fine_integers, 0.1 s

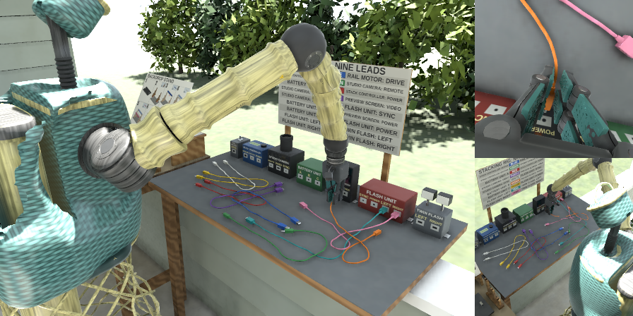R 798 -394 50, 9 0 -100, 5 100 0, 12. Base. Camera -338 -1051 739, 64 67 -38, 71 -70 -2
79769,-39409,5024,777,30458,-15,1208,0,0,0

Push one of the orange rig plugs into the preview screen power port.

80306,-39293,4971,788,30451,-18,0,-3,0,-4
